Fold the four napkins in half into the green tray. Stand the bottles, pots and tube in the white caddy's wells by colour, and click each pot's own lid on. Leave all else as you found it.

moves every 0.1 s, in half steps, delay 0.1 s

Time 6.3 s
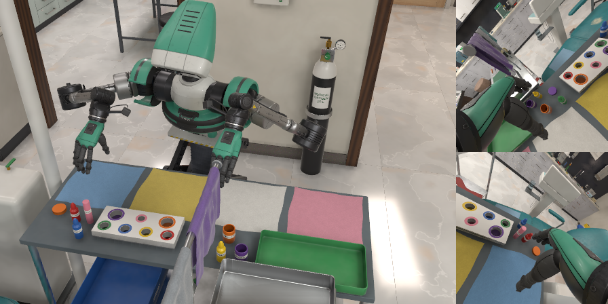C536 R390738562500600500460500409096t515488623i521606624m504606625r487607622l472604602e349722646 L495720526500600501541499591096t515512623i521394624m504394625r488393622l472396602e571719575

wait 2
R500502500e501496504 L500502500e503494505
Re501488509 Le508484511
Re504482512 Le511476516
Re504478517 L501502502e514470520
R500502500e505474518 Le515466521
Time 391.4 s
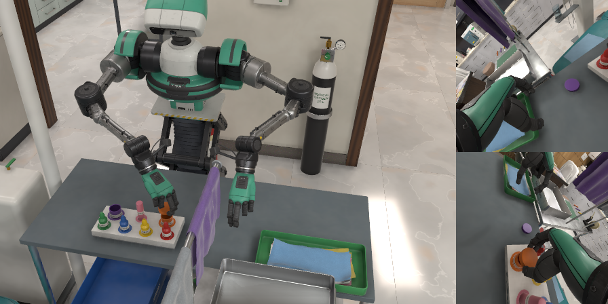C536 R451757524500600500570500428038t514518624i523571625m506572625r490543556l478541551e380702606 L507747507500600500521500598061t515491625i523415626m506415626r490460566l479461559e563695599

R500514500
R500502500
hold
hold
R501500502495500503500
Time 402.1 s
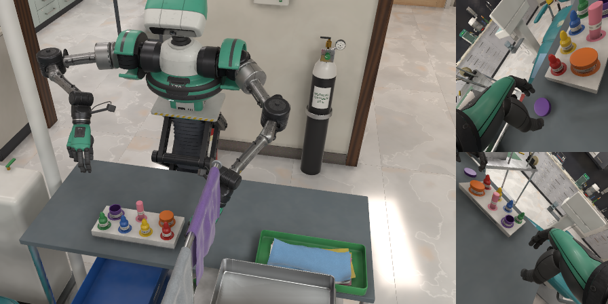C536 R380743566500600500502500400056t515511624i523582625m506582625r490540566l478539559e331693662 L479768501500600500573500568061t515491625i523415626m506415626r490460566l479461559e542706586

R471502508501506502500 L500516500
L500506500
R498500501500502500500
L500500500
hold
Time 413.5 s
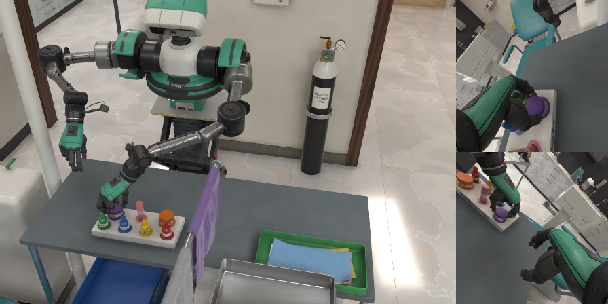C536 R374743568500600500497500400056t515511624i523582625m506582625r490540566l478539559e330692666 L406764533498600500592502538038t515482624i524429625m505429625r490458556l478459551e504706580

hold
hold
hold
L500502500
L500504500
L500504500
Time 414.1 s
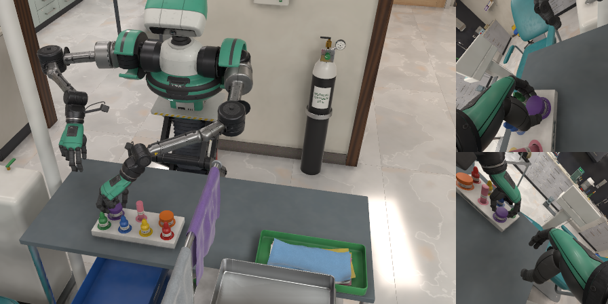C536 R374743568500600500497500400056t515511624i523582625m506582625r490540566l478539559e330692666 L406763533498600500592502538038t515482624i524429625m505429625r490458556l478459551e504706580

L500504500
L501504502
L501506502
hold
hold
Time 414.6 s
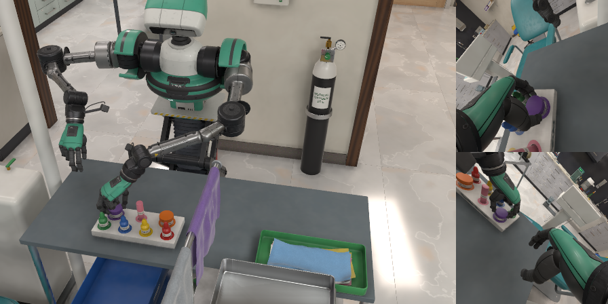C536 R374743568500600500497500400056t515511624i523582625m506582625r490540566l478539559e330692666 L406764533498600500592502538038t515482624i524429625m505429625r490458556l478459551e504706580

L500502500t503469491i498515496m500515494
L500498500t501489498i499505499m500505498e499492498
L500492500t500501500i500499500m500499500
L500482500t500501500i500499500m500499500
L501468502t500501500i500498500m500499500
L501454502t500501500i500498500m500498500
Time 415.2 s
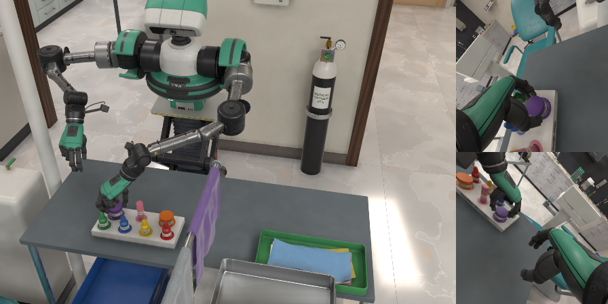C536 R374743568500600500497500400056t515511624i523582625m506582625r490540566l478539559e330692666 L406762533498600500593502538043t515485624i524427625m505427625r490458556l478459551e504705580

L500448500t500504500i500494500m500494500r500501501l500501501
L500448500t500507500i500491500m500491500r500503503l500501504
L500466500t500504500i500494500m501493500r500501506l500501503
Lt500501500r500500505l501501506
L500498500t500499500r500501503
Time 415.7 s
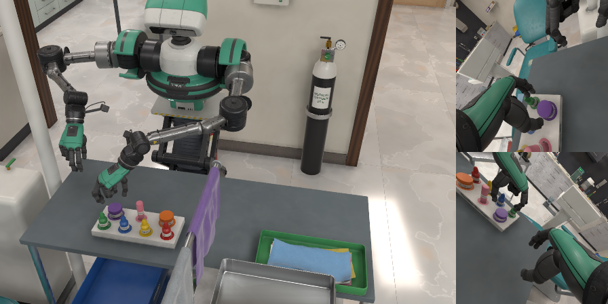C536 R374743568500600500497500400056t515511624i523582625m506582625r490540566l478539559e330692666 L406751533498600500593502538057t515490624i524418625m506418625r490460561l478460555e505700579

Lr500500502
L501496502t500501500i500498500m500498500r500500502
L505486507499500498500t500501500r500500502l500500501
L512472511500498497500t500502500i500497500m500498500r500500502
L519468516500494497500m500498500e527474496
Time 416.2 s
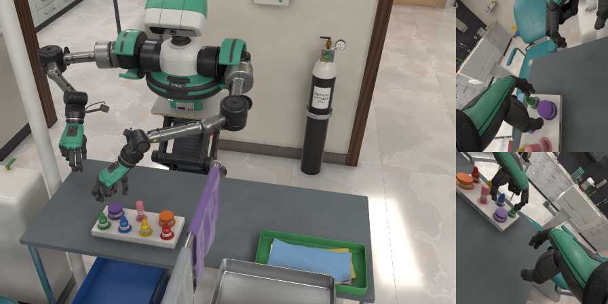C536 R374743568500600500497500400056t515511624i523582625m506582625r490540566l478539559e330692666 L407749534499600499593501538059t515490624i524416625m506416625r491460565l479461559e506699579

L525470519502494499500t500502500i500498500m500498500
L534478520502492499500t500503500i500497500m500497500
L542486522502490499500i500498500
L553490524500488500500t500503500i500497500m500497500
L562490522500486500500
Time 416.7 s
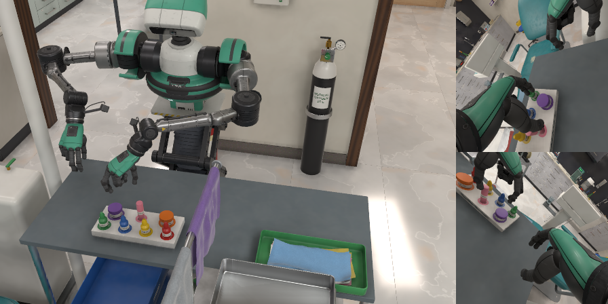C536 R374743568500600500497500400056t515511624i523582625m506582625r490540566l478539559e330692666 L415743539500600500589500545066t515494624i524413625m506413625r490460566l479461559e515695578

L572492523502482499500t500504500i500496500m500497500
L578494521502480499500t500502500i500498500
L584496519502480499500t500504500i500497500m500497500e579488523
L586496518500480500500t500502500e577488527
L585496514500480500500t500503500i500497500m500497500e572492530
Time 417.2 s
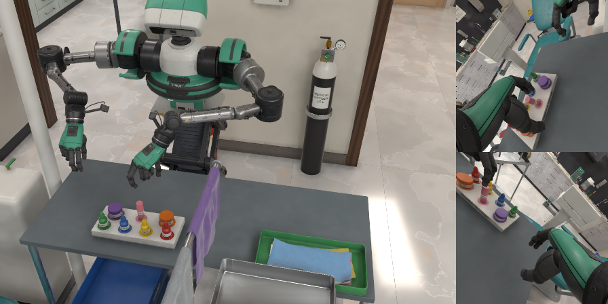C536 R374743568500600500497500400056t515511624i523582625m506582625r490540566l478539559e330692666 L435741545500600500580501560075t515498624i524408625m507408625r491460566l479461559e535693582

L581500511502480499500
L579500508502482499500t500502500i500498500m500498500
L578502507502482499500t500502500m500498500
L574500504502482499500
L570500502502482499500i500499500
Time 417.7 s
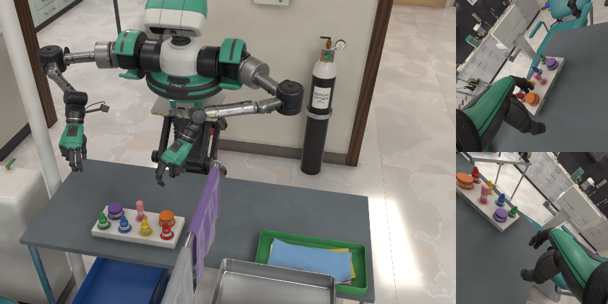C536 R374743568500600500497500400056t515511624i523582625m506582625r490540566l478539559e330692666 L456741547499600500569501573081t515502624i524405625m507405625r491460566l479461559e553692591

L567502502502484499500
L563502500502484499500
L558502499500486500500
L550502499500488500500
L542502497500488500500e523492526
